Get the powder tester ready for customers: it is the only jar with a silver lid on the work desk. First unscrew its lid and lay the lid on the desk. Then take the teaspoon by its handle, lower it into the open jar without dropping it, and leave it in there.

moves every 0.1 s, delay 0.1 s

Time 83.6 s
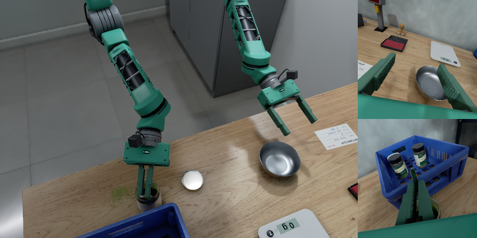C552 R476664310494533406400500507007e437634454 L587665368544525414411500455090e545620512

R500502500
hold
hold
R500500500
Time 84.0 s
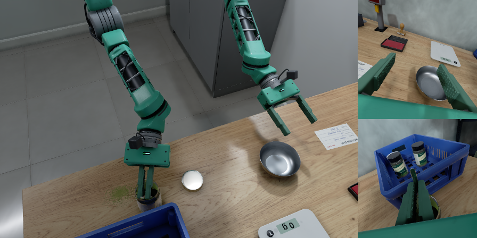C552 R476664311494533406400500507007e437634454 L587665368544525414411500455090e545620512

R500500500500501500523
hold
R500500500500500500500
R500500500
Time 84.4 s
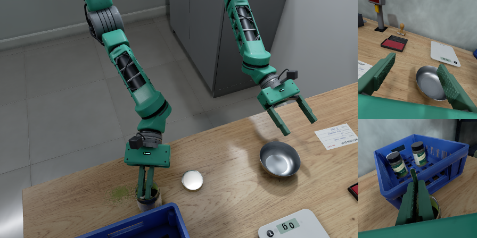C552 R476664311493533406400500507007e437634454 L587665368544525414411500455090e545620512

hold
hold
hold
hold
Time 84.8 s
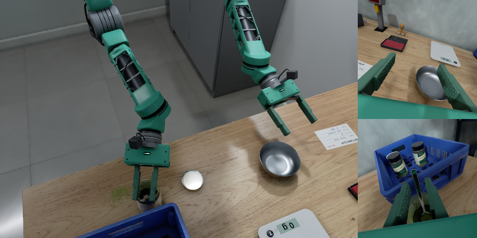C552 R476664311493533406400500507030e437634454 L587665368544525414411500455090e545620512

hold
hold
hold
hold
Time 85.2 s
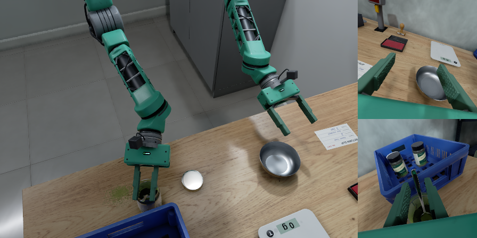C552 R476664311493533406400500507030e437634454 L587665368544525414411500455090e545620512

R500498503
R501493511
R501486520
R501478529
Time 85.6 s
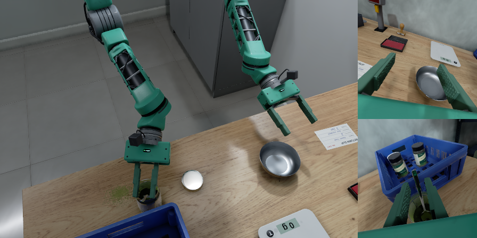C552 R477663313493533406400500507030e437634455 L587665368544525414411500455090e545620512

R501472532
R502466531
R502468526
R502473519
